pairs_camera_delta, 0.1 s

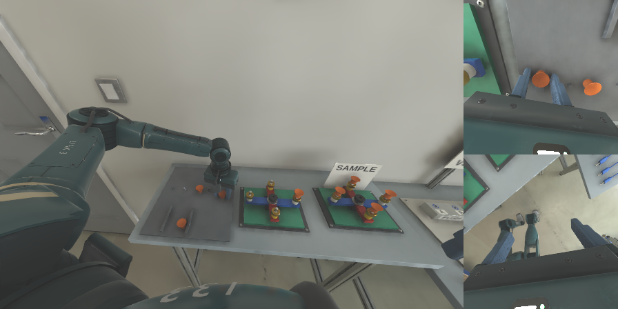R 380 153 205, 0 79 61, 91 25 -33, 110. L -36 153 592, 0 79 61, -95 -19 26, 37. Base. Camera 504, 0 -80 -61

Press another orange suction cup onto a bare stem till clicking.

R: position x=+0 y=+0 z=+0 | L: position x=+0 y=+1 z=+1 rotation rx=+0.0 ry=+0.0 rz=-0.1 | base forward=+0 left=+0 turn_left=+0.0
